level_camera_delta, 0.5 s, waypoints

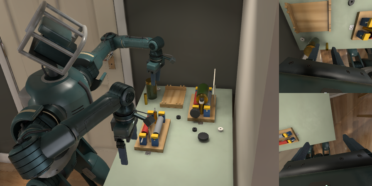R -96 687 762, 0 100 -1, -23 -1 -97, 110. L 9 808 1392, -8 100 5, -50 0 -87, 40. Base. Camera 957, -5 53 85, 100 9 0

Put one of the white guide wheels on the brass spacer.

R500500500501500499500 L505499548499430496500 B499500500
